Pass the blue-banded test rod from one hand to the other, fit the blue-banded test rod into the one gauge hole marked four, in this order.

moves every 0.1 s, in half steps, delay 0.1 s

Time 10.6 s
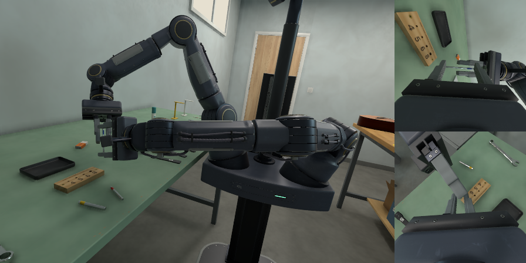C515 R439557398527576441409499458017e486468450 L438555397420530552486407533069e563530369

hold
hold
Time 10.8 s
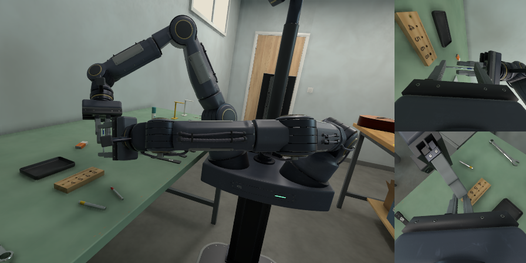C515 R439557398527576441409499458003e486469450 L438555397420530552486407533069e563530369

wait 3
L501498501500500500519
hold
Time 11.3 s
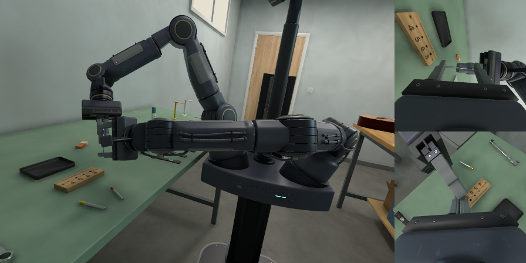C515 R439557398527576441409499458003e486469450 L438555397420530552486407533069e563530369

R503498503
hold
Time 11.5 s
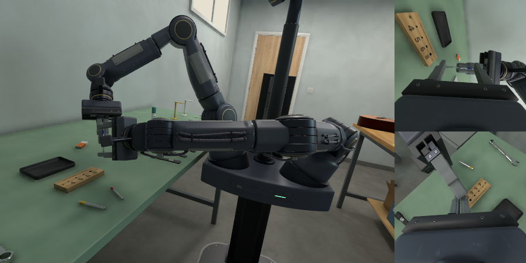C515 R439557398527576441409499458003e486469450 L438555397420530552486407533069e563530369

hold
hold
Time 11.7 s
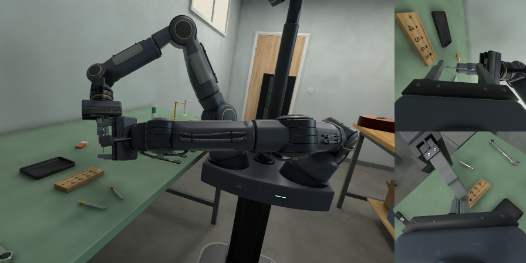C515 R439557398527576441409499458003e486469450 L438555397420530552486407533088e563530369

hold
hold
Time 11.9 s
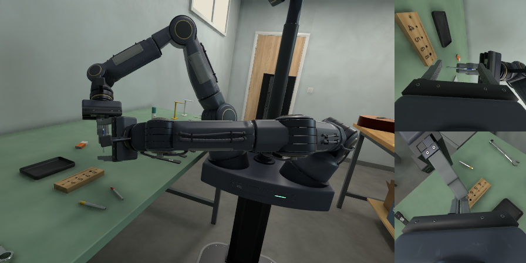C515 R439557398527576441409499458003e486469450 L437555397420530552486407533088e563530369

R500498503 L510496498
R496500504 L517494493
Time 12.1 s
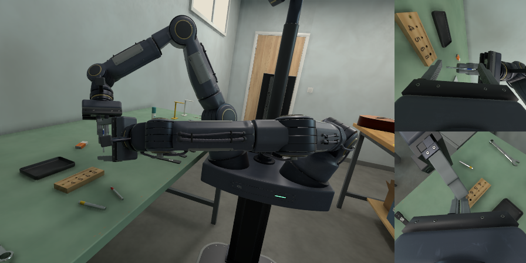C515 R439557398527576441409499458003e486469450 L438555397420530552486407533088e563529368

R487504499504500501500 L523494486500500497500
R478508488509500505500 L530494481500500494500
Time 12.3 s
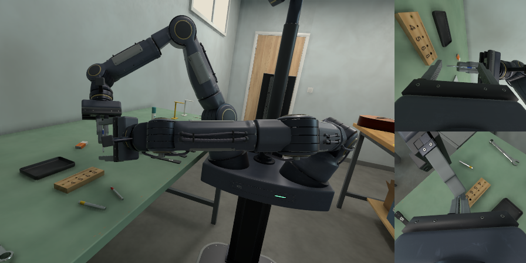C515 R438558399527576441409499458003e485469449 L439555396420530552486407533088e565528367

R471514469516500509500 L531500477499498489500
R468516449523500510500 L531508477499496483500
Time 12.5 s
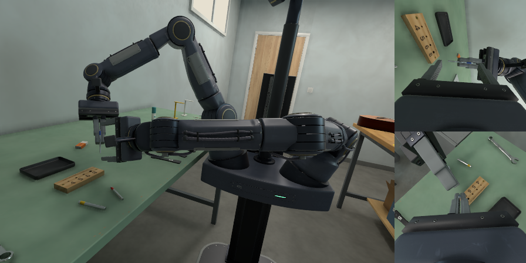C515 R435559397525579444410499457003e484470447 L443554394421533551483407533088e568526365

R466518437529500513500 L530512476497496479500
R467518435528502514500 L527514479499496477500e504478501
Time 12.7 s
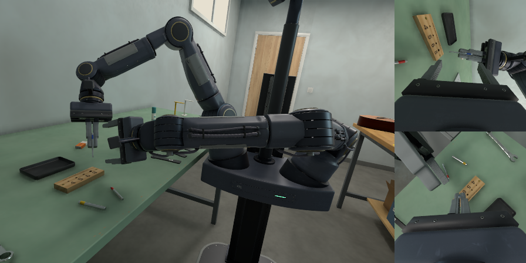C515 R431561391523585452410500457003e481473441 L446556391422538550476409533088e569522364

R470520441526502513500 L526514480499498477500
R478522456520500510500 L523514483498498482500
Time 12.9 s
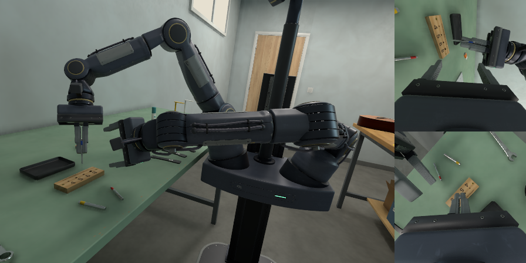C515 R428563385519590460410500457003e481474438 L448557389424544549470411533088e570521364

R486524474512500508500 L515506489498498487500
R494524489504500504500 L510502495498498493500
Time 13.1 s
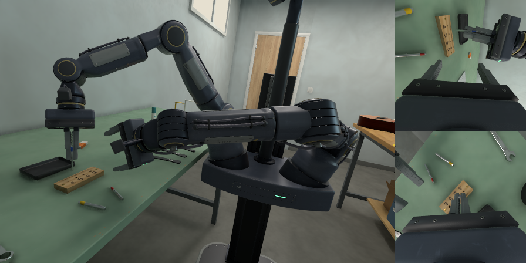C515 R425566379515594468410500457003e479478430 L450559386428550548462414533088e570518365

R499518499 L507500498
R503512500
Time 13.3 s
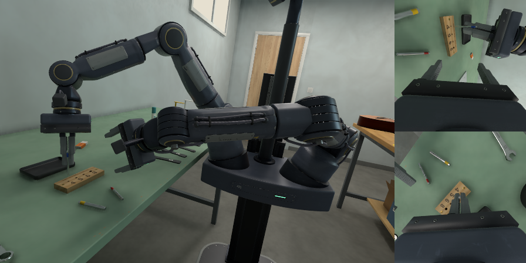C515 R424569378514594470410500457003e478479429 L451559386429552547460415533088e570518365

L503498500500500500500
hold
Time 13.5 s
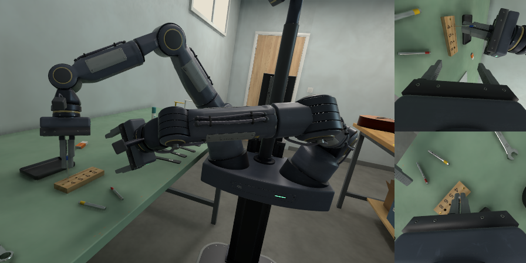C515 R424570378514594469410500457003e478479429 L451560385429552547460415533088e570518365

hold
hold
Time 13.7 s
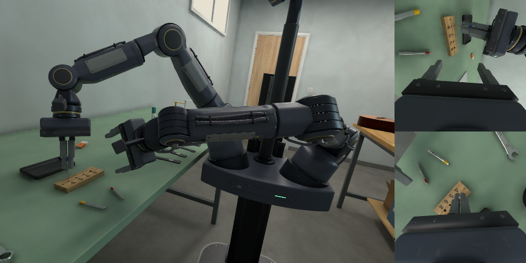C515 R424570378514594469410500457003e478479429 L451559385429552547460415533088e570518365

hold
hold
R503496503
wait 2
R501498501
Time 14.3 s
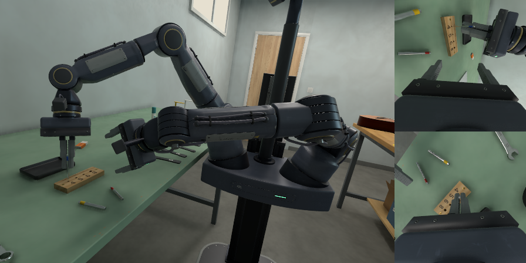C515 R424570378514594469410500457003e478479429 L451559386429552547460415533088e570518365

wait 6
R503500503
hold
R501504501
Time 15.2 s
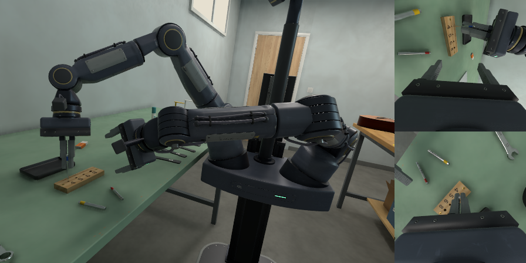C515 R424570378514594469410500457003e478479429 L451559386429552547460415533088e570518365

R501506501
R501506501
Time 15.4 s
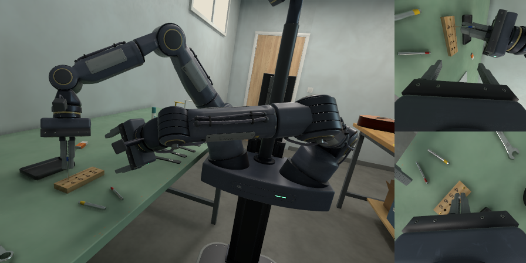C515 R424571378514594469410500457003e477479429 L451559386429552547460415533088e570518365

R501504501
R503502503
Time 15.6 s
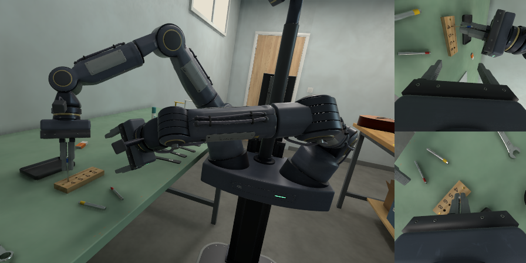C515 R424572378514594469410500457003e477480429 L451559386429552547460415533088e570518365

R503502503
hold
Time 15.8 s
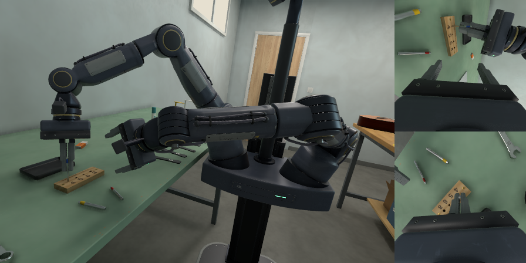C515 R424572378514594469410500457003e477480429 L451559385429552547460415533088e570518365

R501502501503500500500
hold
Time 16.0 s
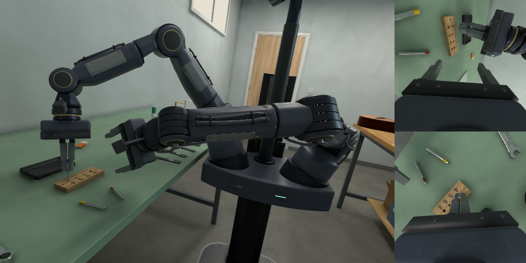C515 R424572378514594469410500457003e477480429 L451559385429552547460415533088e570518365

hold
R503496503
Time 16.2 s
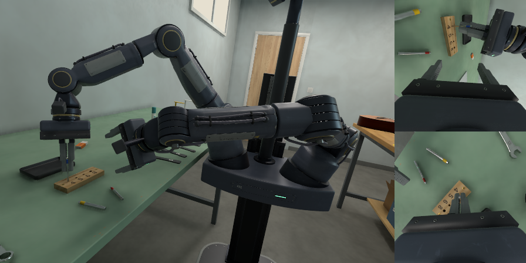C515 R424572378515594470410500457003e477480428 L451559385429552547460415533088e570518365

R503492503
hold
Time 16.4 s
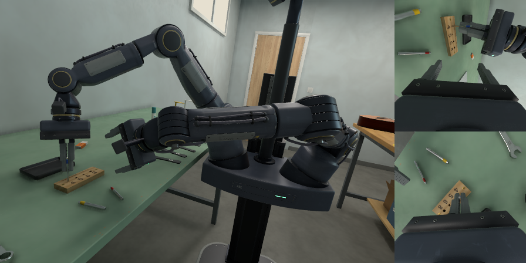C515 R424572378514594470410500457003e477480429 L451560385429552547460415533088e570518365

R501498501
R501502501
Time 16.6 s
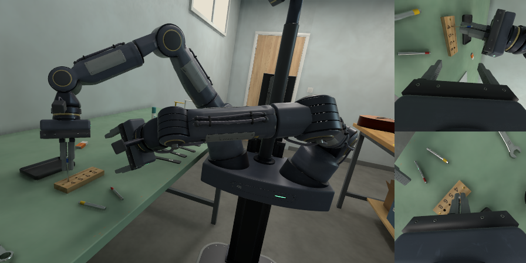C515 R424572378514594470410500457003e477480429 L451559386429552547460415533088e570518365

R501504501
hold
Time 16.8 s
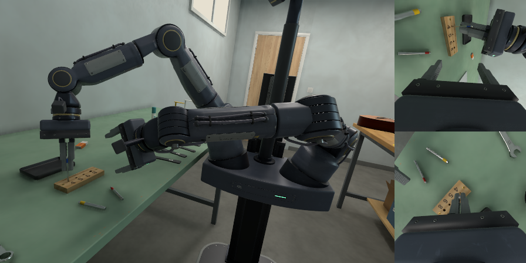C515 R424572378514594470410500457003e477480429 L451559386429552547460415533088e570518365

hold
R503498500
R504494498
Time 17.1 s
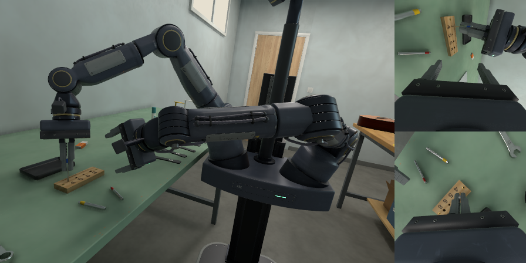C515 R424572378514594470410500457003e477480429 L451559385429552547460415533088e570518365

hold
R504496501
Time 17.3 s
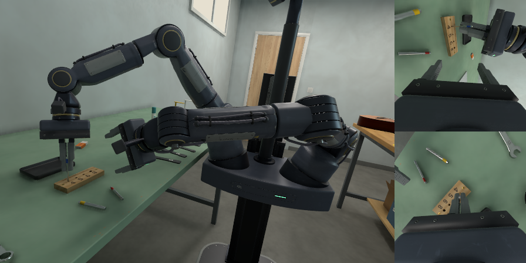C515 R424572378514594470410500457003e477480429 L451560385429552547460415533088e570518365

R503502503
R501504501
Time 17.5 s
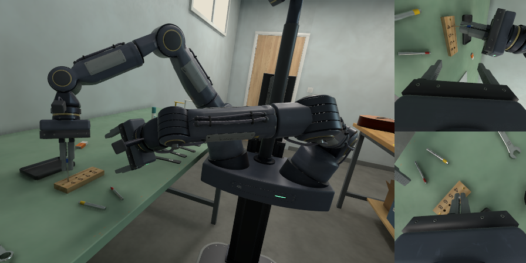C515 R424572378514594470410500457003e477480429 L451559386429552547460415533088e570518365

R501504501
hold
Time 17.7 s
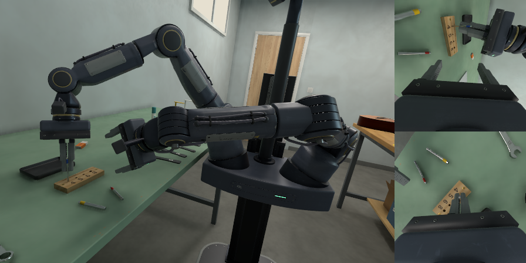C515 R424572378515594470410500457003e477480428 L451559386429552547460415533088e570518365

hold
hold
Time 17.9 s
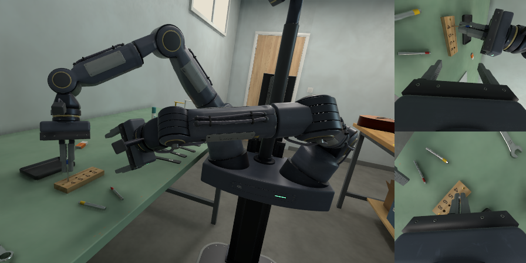C515 R424573378515594470410500457003e477480428 L451559386429552547460415533088e570518365

R503500503
R503504503
R501508501
